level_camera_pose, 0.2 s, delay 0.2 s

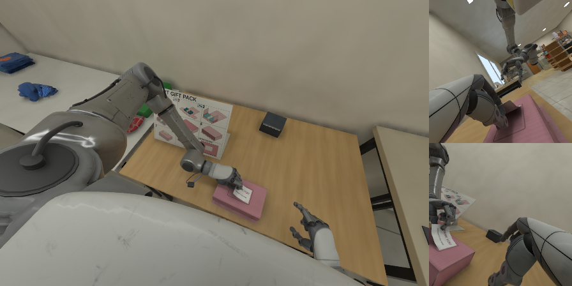R 286 574 61, -13 77 62, 17 -60 78, 52, tips 11 4 134, 16 97 136, 7 47 80, -11 44 72. L 100 620 181, 62 74 -27, -72 67 18, 0, tips 19 -45 122, 20 -56 124, 7 -49 68, -11 -47 60. Base. Head 21 56. Camera 706, 0 83 56, 100 0 0
R571644265487577562517440578052t500500500i500500500m500500500r500500500 L525655295562574473428567518000t500500500i500500500m500500500r500500500 B500500500 E500500

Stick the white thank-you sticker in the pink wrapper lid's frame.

R572644265487577562517440578051 L524659296549584479418553522000t500492498i502510494r500501500
